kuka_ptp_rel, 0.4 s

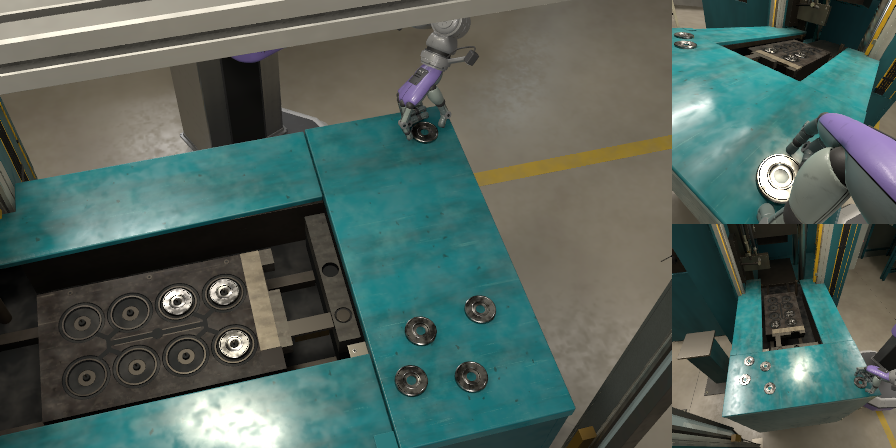R joints -16 97 30 138 92 -58, 617 22 154, 44 -5 -90, -17 -98 -3, 38, tips 16 8 117, 15 86 116, 6 36 87, -8 31 79, -18 32 71. Torso joints 570. Base. Camera 1403 -865 1475, -44 36 -82, 63 78 1

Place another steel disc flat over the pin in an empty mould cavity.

PTP_REL {A1 0.17, A2 -0.63, A3 2.2, A4 0.02, A5 -0.58, A6 0.30}
GRIP(26.7)
SET_thumb({thumb_x 1.1, thumb_y 7.0, thumb_z -6.8})
SET_index({index_x 1.6, index_y -5.5, index_z -8.3})
